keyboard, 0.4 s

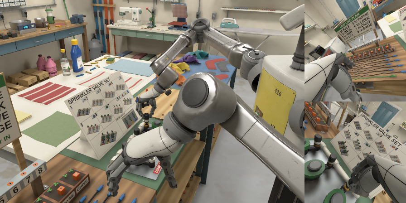R -25 624 1061, 0 100 -1, -100 0 2, 18, tips 16 32 134, 26 66 136, 7 67 135, -11 46 60. L -14 388 382, 0 100 0, 100 0 4, 104, tips 9 10 133, 25 -112 135, 7 -113 135, -11 -113 131. Base. Camera 1567, 0 46 89, 100 -1 0

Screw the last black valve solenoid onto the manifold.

R> f1 w2 x15
